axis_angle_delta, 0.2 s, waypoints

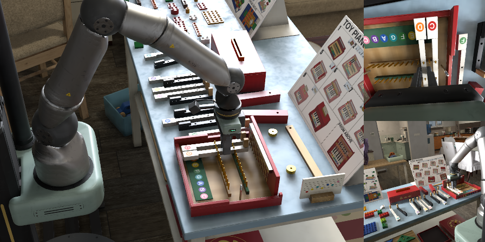R 479 -81 45, 0 0 -100, 5 100 0, 13. Base. Camera 122 -1170 1059, 17 76 -63, 98 -22 -1

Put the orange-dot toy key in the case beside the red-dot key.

position: 0.0 0.0 0.1; rotation: 0.93 0.35 0.13 0.4; gripper: 1.8
base: 0.0 0.0 0.0
